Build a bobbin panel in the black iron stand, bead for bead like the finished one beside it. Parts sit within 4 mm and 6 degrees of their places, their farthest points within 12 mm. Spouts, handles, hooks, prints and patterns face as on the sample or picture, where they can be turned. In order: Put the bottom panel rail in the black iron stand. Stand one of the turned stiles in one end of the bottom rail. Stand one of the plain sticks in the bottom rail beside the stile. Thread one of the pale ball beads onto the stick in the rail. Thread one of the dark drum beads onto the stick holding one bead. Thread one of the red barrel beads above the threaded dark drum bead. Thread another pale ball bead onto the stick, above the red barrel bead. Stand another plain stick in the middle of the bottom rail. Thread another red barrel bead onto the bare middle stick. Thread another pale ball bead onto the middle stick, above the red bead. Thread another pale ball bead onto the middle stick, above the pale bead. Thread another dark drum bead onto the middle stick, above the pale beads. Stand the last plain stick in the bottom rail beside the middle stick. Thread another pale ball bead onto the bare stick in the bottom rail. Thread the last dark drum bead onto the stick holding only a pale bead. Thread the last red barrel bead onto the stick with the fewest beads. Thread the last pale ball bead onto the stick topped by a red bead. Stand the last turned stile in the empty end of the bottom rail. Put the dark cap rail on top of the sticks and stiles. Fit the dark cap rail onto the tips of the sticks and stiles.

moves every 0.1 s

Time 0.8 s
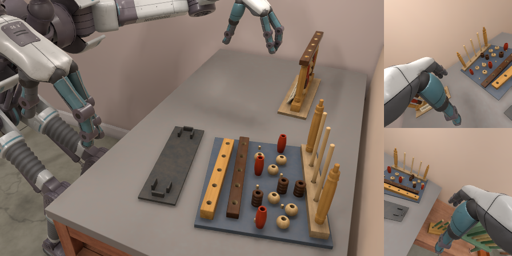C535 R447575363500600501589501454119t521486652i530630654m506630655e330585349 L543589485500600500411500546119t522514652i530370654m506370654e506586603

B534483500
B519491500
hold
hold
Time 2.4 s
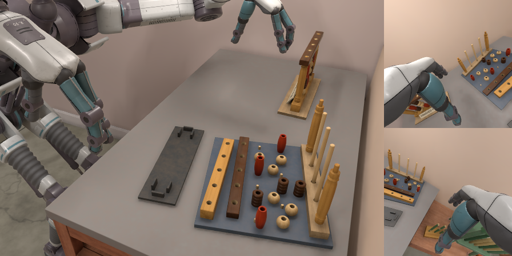C535 R451572357500600501589500454119t521486652i530630654m506630655e338585340 L547585480501600500411501546119t522514652i530370654m506370654e513588592

R499473500e512490500 L499473500500500499500e502501482
R499471500e512486501 L500471500e501496483
R500474500499500500500e509484501 L500474500e500492486
R501476500e507483501 L500476500e500490487
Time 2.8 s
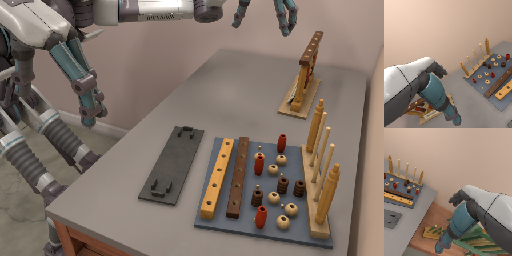C535 R450560357501600500589500454119t521486652i530630654m506630655e343579341 L547573480502600499411502546119t522514652i530370654m506370654e513587585

R501479500500500500500e505484501 L500480500e499491489
R500479500e505484501 L500480499e499491488
R500480499e504483501 L501480499e499492488
R501484500e503485501 L501484499e499496487
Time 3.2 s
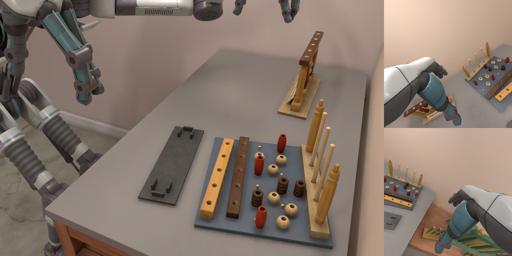C535 R450550357501600501589500454119t521486652i530630654m506630655e345572341 L547564480501600500411501546119t522514652i530370654m506370654e513583581

R501492500e501491501 L501493499501500501500e498503488
L501500500e499506491
R501501499
R500501499500500501500
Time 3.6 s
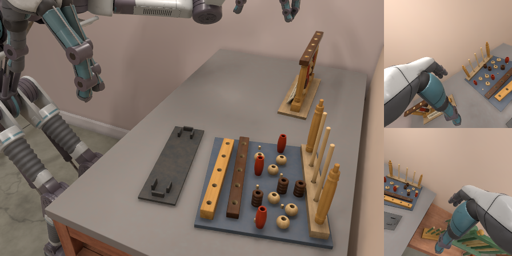C535 R451550357500600501589500454119t521486652i530630654m506630655e345571342 L547564480500600500411500546119t522514652i530370654m506370654e513585577

R500498500
hold
hold
Li501500500m501500500
Li503500500m502500500
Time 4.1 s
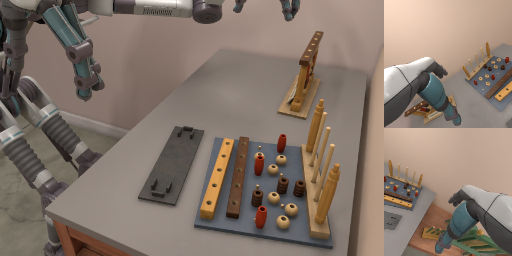C535 R451550357500600501589500454119t521486652i530630654m506630655e346571342 L547563480501600500411500546119t522514652i531371654m506370654e513585577

Li503500500m503500500
hold
hold
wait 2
R500499500 L499499499i501501501
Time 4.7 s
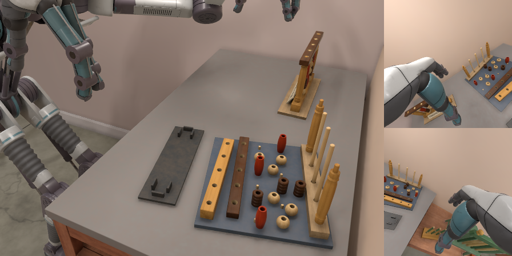C535 R451550357500600501589500454119t521486652i530630654m506630655e346571342 L547563480501600500411500546119t522514652i533371654m509370654e513585577

R500495500e499495500 L498500496t500497501i501506501m500504500e500498501
R500489500e499489500 L496501491t500493501i500510501m500507500e501493501
R500478500e501480501 L492502484t500490501i500510500m500510500e502485501
R499469500e502473501 L488505476499499499500t500490500m500510500e502479501
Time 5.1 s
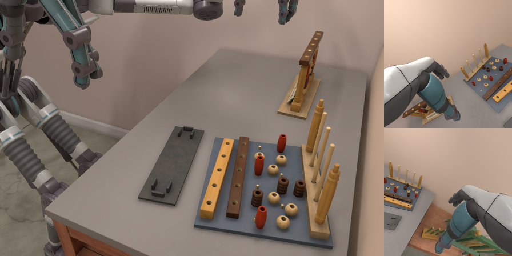C535 R451543357500600501589501454119t521486652i530630654m506630655e346566341 L545564475501600501411500546103t522505653i533383655m509379654e513581577

R499463500e502468502 L484511468t500490500i500506499m500511500e502474500
R499465500e505473503 L481519463499498499500t500490500i500508500m500511500e502475497
R500474500e506481502 L480526460499497498500t500490500i500510500m500511500e503489487
R501484500e503488501 L481531460498497498500t500489500i500510500m500510500e503505477
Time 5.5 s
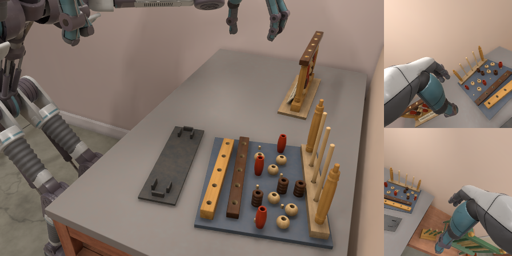C535 R451531357500600500589501454119t521486652i530630654m506630655e348555342 L537572460503600500410503543078t522492653i533393655m509393654e514572574

R501493499 L482536460498497498500t500489500i500510500m500510500e503516473
L482537462498496498500t500489500i500510500m500510500e502517472
L482538464499496497500t500490500i500511500m500511500
L482537465499496497500t500491500i500511500m500511500
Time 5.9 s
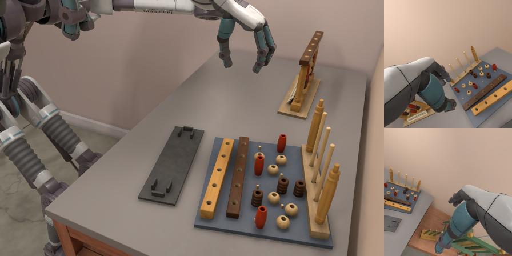C535 R451529357500600500589501454119t521486652i530630654m506630655e349554342 L530587444507600498408507538051t522479653i533407655m509407655e515579563

L482538465498496497500t500491500i500505500m500505500
L482539465498496497500t500498500i500504500m500505500
L483540466499496497500t500497500e496519469
L484540467499496497500t500499500i500503500m500501500e495517470
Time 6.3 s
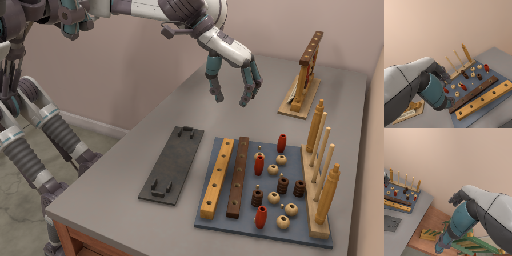C535 R451529357500600500589500454119t521486652i530630654m506630655e349554342 L523604430511599497406511532040t522473653i533413655m509413655e514588550

L484541468499497497500t500491499i500505499m500504499e494518471
L484543470499497497500t500498500i500500499m501500500e493521473
L487544475499497498500i500499500e492523478
L491544480499497498500m500498500e492523483
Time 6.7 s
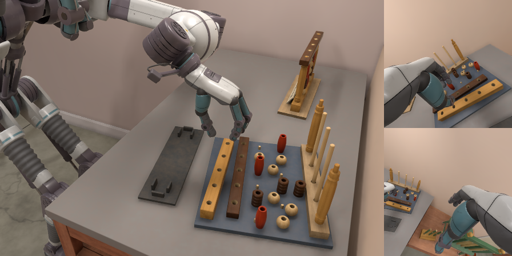C535 R451529357500600500589500454119t521486652i530630654m506630655e348553342 L518619419514599497405515528035t522470653i533414654m509414654e511596538

L494540487e493521490
L496533492e495517497
L498521497499500500500e497511501
R500500501 L499514500e498507502
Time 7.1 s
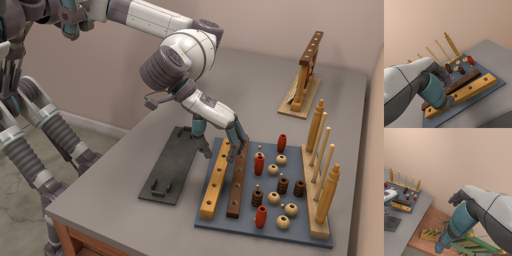C535 R451529357500600500589500454119t521486652i530630654m506630655e349553342 L516634415515599496405516527037t522471653i533413655m509413654e509603535

hold
L500502500
hold
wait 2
L500502500
